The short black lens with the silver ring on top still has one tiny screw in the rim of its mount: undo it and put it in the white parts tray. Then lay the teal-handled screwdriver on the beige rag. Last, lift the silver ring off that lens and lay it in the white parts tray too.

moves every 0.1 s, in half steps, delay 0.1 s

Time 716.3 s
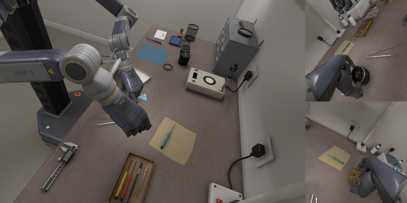C548 R505606319507599514588500453013t517528606i518567608m507544574r490541566l478539559e400573320 L498636371500600499441501581032t515486611i515421611m506457569r490459561l478460555e485593471

hold
hold
L499498503
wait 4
L499496503
hold
L499498503
hold
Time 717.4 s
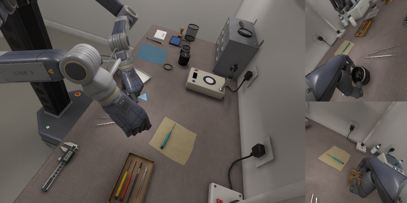C548 R505606319507599514588500453013t517528606i518567608m507544574r490541566l478539559e400573320 L498636371500600499441501581031t515485611i515422611m506457569r490459561l478460555e485593471

hold
hold
hold
hold
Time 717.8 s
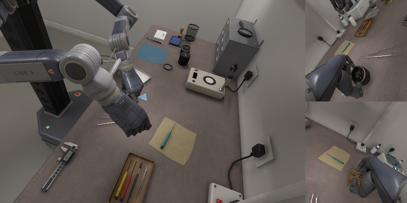C548 R505606319507599514588500453013t517528606i518567608m507544574r490541566l478539559e400573320 L498636371500600499441501581031t515485611i515422611m506457569r490459561l478460555e485593471

hold
hold
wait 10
L499496503
hold
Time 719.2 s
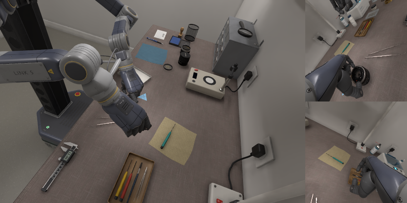C548 R505606319507599514588500453013t517528606i518567608m507544574r490541566l478539559e400573320 L498636371500600499441501581031t515485611i515422611m506457569r490459561l478460555e485593471

hold
hold
hold
hold
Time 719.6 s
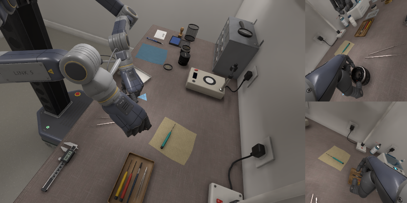C548 R505606319507599514588500453013t517528606i518567608m507544574r490541566l478539559e400573320 L498636371500600499441501581031t515485611i515422611m506457569r490459561l478460555e485593471

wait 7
L499496503
hold
hold
hold
hold
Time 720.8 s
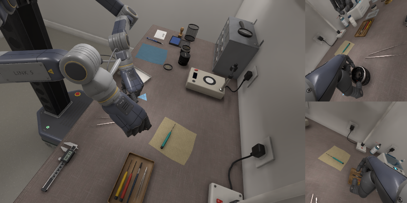C548 R505606319507599514588500453013t517528606i518567608m507544574r490541566l478539559e400573320 L498636371500600499441501581031t515485611i515422611m506457569r490459561l478460555e485592471

hold
hold
L499496503
hold
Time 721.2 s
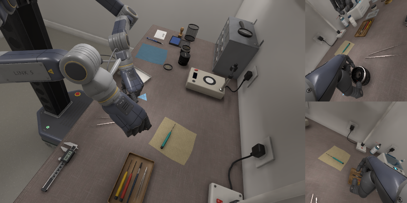C548 R505606319507599514588500453013t517528606i518567608m507544574r490541566l478539559e400573320 L498636371500600499441501581031t515485611i515422611m506457569r490459561l478460555e485592471

hold
hold
L498496501
hold
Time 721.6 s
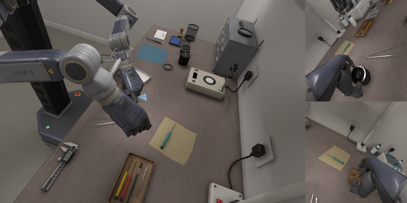C548 R505606319507599514588500453013t517528606i518567608m507544574r490541566l478539559e400573320 L498635371500600499441501581031t515485611i515422611m506457569r490459561l478460555e485592471

L499496503
hold
hold
L499498503
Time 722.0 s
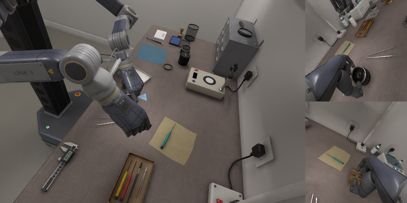C548 R505606319507599514588500453013t517528606i518567608m507544574r490541566l478539559e400573320 L498635371500600499441501581031t515485611i515422611m506457569r490459561l478460555e485592471

L499496503t501499496i501500497m500500506r500501505l501501505
Lt500501500i500499500m500500505
Lt500499500i500501500m500500501r500500502l500500501
Lt500500499i500499500m500500501r500500501l500500501
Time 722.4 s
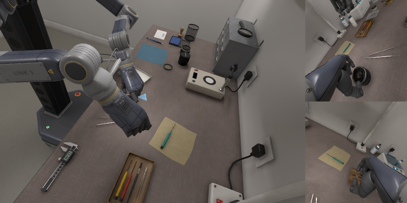C548 R505606319507599514588500453013t517528606i518567608m507544574r490541566l478539559e400573320 L498635371500600499441501581029t516483608i516423609m506457573r490460564l478461558e485592471

Lt500498498i500502498m500500499r500500499l500500499
Li500501499m500500498r500500498l501499498
Lt500499498i500501498m500500501r500500501l500500501
Lt500501500i500499500
Lt500503503i500497503
Lt500505506i499494507
Lt499506507i499494507
Li499496505
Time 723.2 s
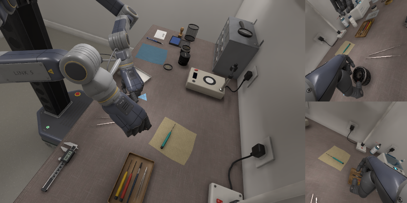C548 R505606319507599514588500453013t517528606i518567608m507544574r490541566l478539559e400573320 L498635371500600499441501581035t516487612i515418614m506457574r490460566l478461560e485592471

hold
Lt500501501
hold
L499500503
L496504501
L496510501e501498497
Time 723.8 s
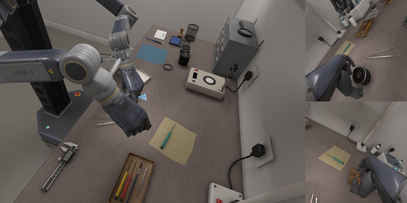C548 R505606319507599514588500453013t517528606i518567608m507544574r490541566l478539559e400573320 L498635371500600499441501581040t515491616i515415617m506457574r490460566l478461560e485592471

L496510501
L499506503
L499504503
hold
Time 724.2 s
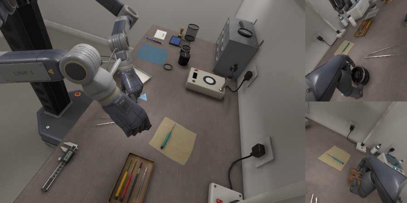C548 R505606319507599514588500453013t517528606i518567608m507544574r490541566l478539559e400573320 L498637370500600499441501581040t515491616i515415617m506457574r490460566l478461560e485592471

hold
hold
Lt501495493i501505493
hold
Lt500497498i500500501
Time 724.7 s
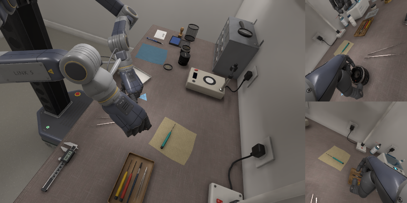C548 R505606319507599514588500453013t517528606i518567608m507544574r490541566l478539559e400573320 L498637370500600499441501581034t516487610i515419611m506457574r490460566l478461560e485592471

Lt500500504i500500504m500500499r500500499l501500499
Lm500500497r500500497l501500497
Lt500498500i501504498
Li500504497m500500497r500500497
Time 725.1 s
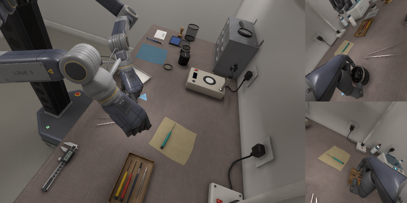C548 R504606319507599514588500453013t517528606i518567608m507544574r490541566l478539559e400573320 L498637370500600499441501581035t516488614i515418615m506457571r490460563l479461557e485592471

Lm500500497r500499498l500499498
Lr500499498
Lt500498499
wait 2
L498498501m500499500
hold
L499496503
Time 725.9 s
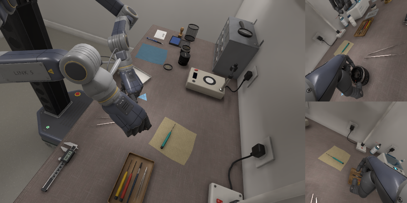C548 R505606319507599514588500453013t517528606i518567608m507544574r490541566l478539559e400573320 L498637370500600499441500581034t515487611i515420612m506456569r490459561l478460555e485592471

hold
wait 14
L499496503
hold
hold
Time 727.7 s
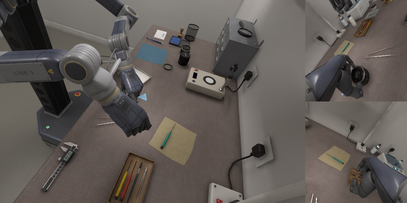C548 R505606319507599514588500453013t517528606i518567608m507544574r490541566l478539559e400573320 L498636370500600499441501581033t515486611i515420612m506456569r490459561l478460555e485592471

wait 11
Lt500499499
hold
hold
Lt500499500
Lt500498500i501502499m500500499r500499499l500500499
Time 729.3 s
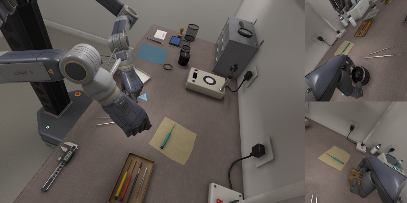C548 R505606319507599514588500453013t517528606i518567608m507544574r490541566l478539559e400573320 L498636370500600499441501581032t515485611i515421612m506456569r490459561l478460555e485592471

Lt500497500m500500498r500499498l500499498
Li500503499m500500497r500499498
Lt500497499r500499498
Ll501500499
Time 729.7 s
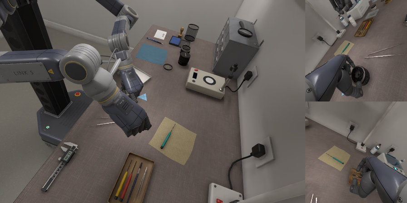C548 R505606319507599514588500453013t517528606i518567608m507544574r490541566l478539559e400573320 L498636370500600499441501581032t515485611i515421612m506456566r490458559l478459553e485592471

Lm500500499
Lr500500499
hold
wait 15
L498496501
